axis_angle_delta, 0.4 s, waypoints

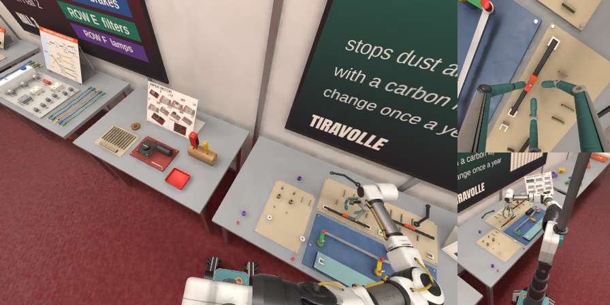R 475 -616 57, 0 0 -100, 93 -35 0, 40, tips 0 -26 199, 23 13 199, -22 13 199. Base. Camera 46 -4 1180, 55 8 -83, 13 -99 -1

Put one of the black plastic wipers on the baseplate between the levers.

position: -0.1 0.1 -3.4; rotation: 0.27 0.34 0.90 0.6; gripper: 4.0; thumb: 0.0 0.1 0.0; index: 0.0 -0.1 0.0; middle: 0.0 0.0 0.0
base: 0.0 0.0 0.0
